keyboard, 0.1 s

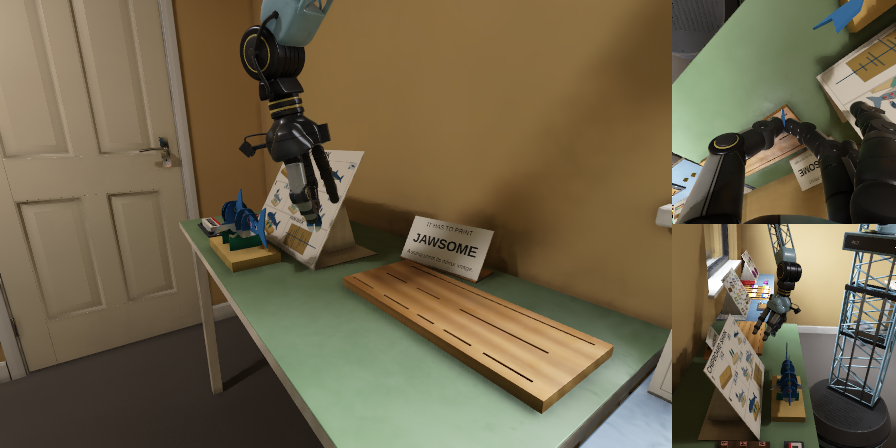R -50 135 625, 19 98 5, 13 -8 99, 0, tips 0 -12 175, 30 95 176, 0 8 177, -30 97 176. Camera 298, -1 25 97, 100 2 0

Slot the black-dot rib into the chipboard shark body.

> a20 r10 w16 q6
